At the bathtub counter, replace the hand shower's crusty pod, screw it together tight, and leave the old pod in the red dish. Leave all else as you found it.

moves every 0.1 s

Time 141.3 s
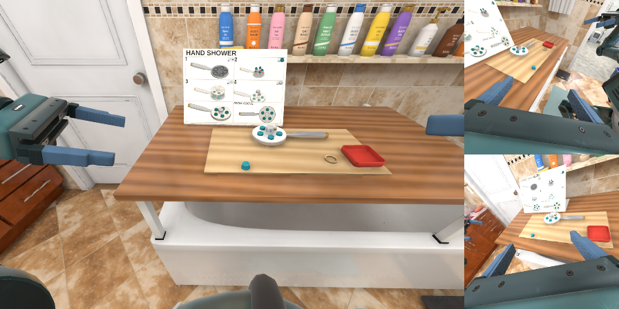C538 R567524300456540581590512543110e628567244 L451543316586541530532503405110e382584267

hold
B502498501
B507493502
B513486503
B519479505
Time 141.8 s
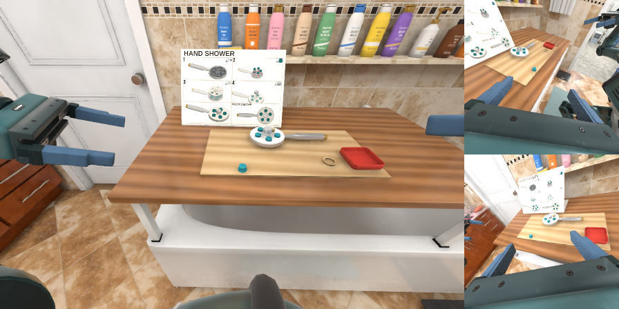C537 R568522300457540581590511543110e628564243 L452540316586541530531503405110e382582267

B525473507
B529469508
B531467508
B531467508
B530468508
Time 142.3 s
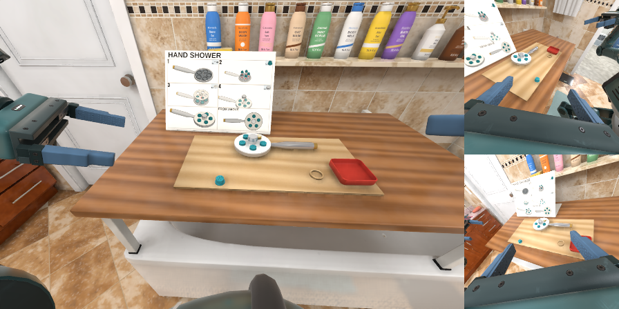C538 R568526299457540581590512542110e630569242 L453545315586541529531503405110e384586268

B527471508
B523475506
B517481505
B511488503
hold
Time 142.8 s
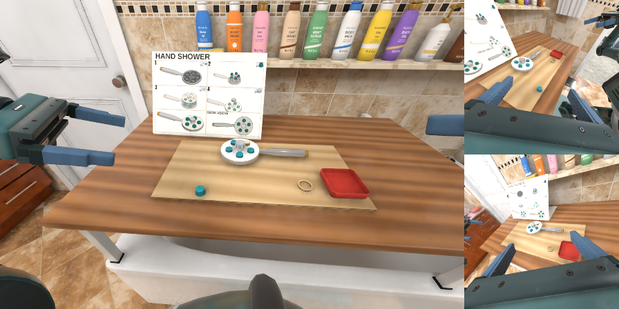C537 R566522299456540580589512543110e628564243 L451540314586541531532503405110e382582265

hold
hold
hold
hold
hold
R502502506498502501460 L502501503500501501460
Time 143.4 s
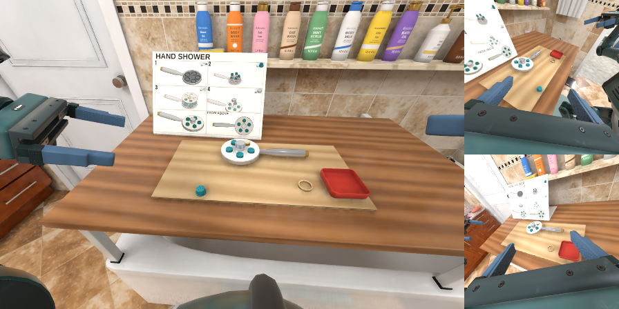C537 R566522299456540580589512543110e628564244 L451540314586541531532503405110e382582266

R504504514495505503460 L505501507501503503460
R507506523492508505460 L510501512502505506460
R509509530490511507460 L515503516503507508460
R510511533490512508460 L518504519503508509500
R508512532489512508461 L520505521503509509500e497470523
